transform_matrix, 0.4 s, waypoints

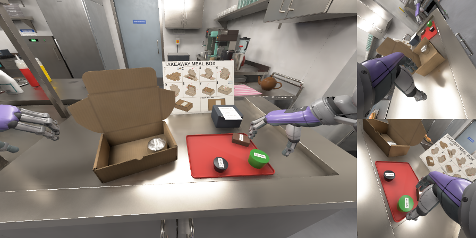R 378 -360 1000, 0 0 -100, 89 45 0, 79, tips 15 0 125, 21 94 125, 4 94 125, -13 95 122. L 497 290 1050, 32 -10 -94, -17 97 -16, 75, tips 15 -2 125, 21 -92 126, 4 -92 126, -12 -92 122. Base. Head -14 34. Camera 189 -22 1273, 80 -20 -56, -25 -97 0
right matrix: -0.449 0.894 0.003 0.378 0.894 0.449 0.003 -0.360 0.002 0.005 -1.000 1.000; gripper: 0.079; thumb: 0.015 0.000 0.125; index: 0.021 0.094 0.125; middle: 0.004 0.094 0.125; ring: -0.013 0.095 0.122
left matrix: -0.934 -0.168 0.316 0.497 -0.209 0.973 -0.098 0.290 -0.291 -0.157 -0.944 1.050; gripper: 0.075; thumb: 0.015 -0.002 0.125; index: 0.021 -0.092 0.126; middle: 0.004 -0.092 0.126; ring: -0.012 -0.092 0.122
base: 0.000 0.000 0.000
head: -0.249 0.600

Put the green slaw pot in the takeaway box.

right matrix: -0.457 0.890 0.001 0.378 0.890 0.457 0.002 -0.359 0.001 0.002 -1.000 0.930; gripper: 0.080; thumb: 0.015 -0.001 0.125; index: 0.021 0.095 0.125; middle: 0.004 0.095 0.125
left matrix: -0.934 -0.168 0.316 0.497 -0.208 0.973 -0.097 0.290 -0.291 -0.157 -0.944 1.050; thumb: 0.015 -0.001 0.124
